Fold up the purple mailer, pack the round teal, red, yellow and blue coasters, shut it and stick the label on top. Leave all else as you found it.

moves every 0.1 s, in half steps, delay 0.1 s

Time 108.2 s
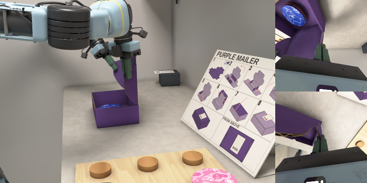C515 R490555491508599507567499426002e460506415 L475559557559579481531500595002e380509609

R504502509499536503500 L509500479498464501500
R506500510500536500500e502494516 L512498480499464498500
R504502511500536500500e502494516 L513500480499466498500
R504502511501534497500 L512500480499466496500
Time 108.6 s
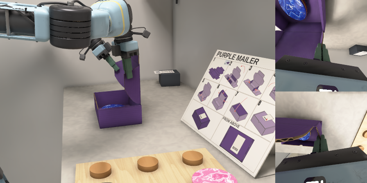C515 R491555493510599504544500410002e460506418 L477560553561579498504500600002e386511603

R500504511502534495500 L507502480499466492500
R493506509504532490500 L501504480499468487500
R485508506507528484500 L495508483501472482500
R479514502508520477500 L487512484502480473500e500528489
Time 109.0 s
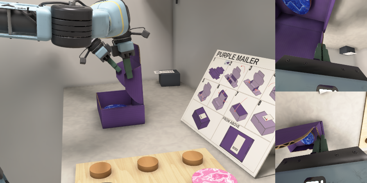C515 R491556495515599503522500402002e460506419 L479560550564576513481500598002e391514599

R474518500508512471500 L480516487504488468500
R471522497508506467500 L477520490506496465500
R470526495508502467500 L477522492507500463500
R472528494508500467500 L478526494507500465500
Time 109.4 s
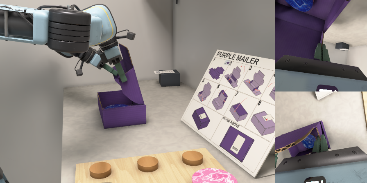C515 R485560495540591507511503401002e459510413 L474564547580556523470503595002e387525598

R474530495508498467500 L480526493507500465500
R476532494508498467500 L481528495507502465500e475544493
R476532494508498467500 L483528494507502465500e478540489
R479532496508500467500 L485528495507500465500e481544484
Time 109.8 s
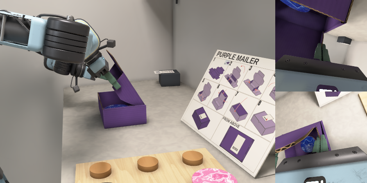C515 R480566493563577512512506401002e457517410 L470570547592531525472506596002e382535596

R480532497507500469516e493526509 L487528494506500467500e484542481
R484520498503496481500 L490518497504502479500
R490500496498494494518
R480478478492488501500 L500502500
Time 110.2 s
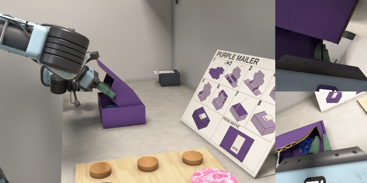C515 R476570493576563516515507401024e456520411 L468574546596512526473508596002e379540594

R470462456486480503505
R483464442483474507500
R505476442483470511506
R514478460486470514500e489444425
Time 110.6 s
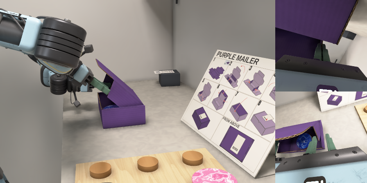C515 R472564483571568521530498405036e456511396 L468574546596512526473507596002e379540593

R514476481486470514506
R513474495486468514500
R513474499486468514506
R513472499486470514500
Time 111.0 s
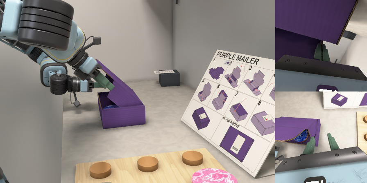C515 R475559479557577528553492415048e454501387 L468574546596512526473507596002e379540593

R511474500486470514506
R512474502486470514500
R513474501486470514506
R513474501484468515500
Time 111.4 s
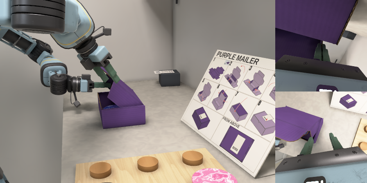C515 R477553479542586531571491430060e453494385 L468574546596512526473507596002e379540593

R513474501484468515506
R512474502486470514500
R510476503486470514504
R509476512486468514500e510476530
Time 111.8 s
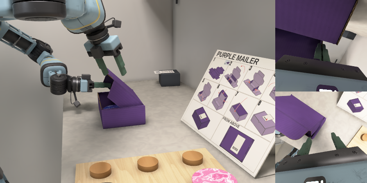C515 R480547479524593529586493450070e454489388 L468574546596512526473507596002e379540593

R504480522486468514500
R499484539486470512500
R491488553486470512503
R489488558486468514500
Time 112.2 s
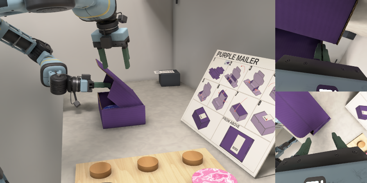C515 R480543486508597523596498473073e458486401 L468574546596512526473507596002e379540593

R489490558484468515500
R490490560486470512500
R490490562486470512503
R488496567486472512500
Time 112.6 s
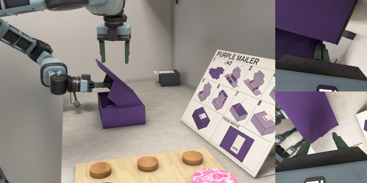C515 R478541499493599512600507496076e460485421 L468574546596512526473507596002e379540593

R485502575489476511500
R481510587491480510500
R479516592492482507500
R480520590493484505500
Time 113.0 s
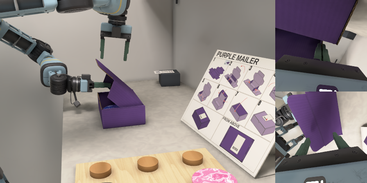C515 R475541514484599502598516511076e458486440 L468574546596512526473507596002e379540593

R483518582493486505500
R487514564495490504500
R493508531
hold
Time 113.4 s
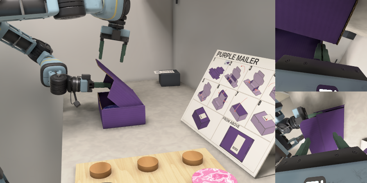C515 R471545532479598495595522521076e447491466 L468574546596512526473507596002e379540593

hold
hold
hold
R489518500502502499500
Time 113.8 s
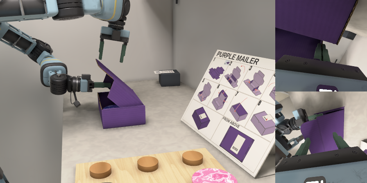C515 R471545532479598495595521521076e447491466 L468574546596512526473507596002e379540593

R480538497502506499500
R479548496
R483548496499502498500
R493550499500500494500
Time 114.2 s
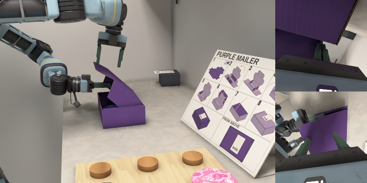C515 R468551532479598497596521519077e450493462 L468575546596511526473507596002e379541593

R504550500503500486500
R514542503506500476500
R523530504506500467500
R523518504507500465500
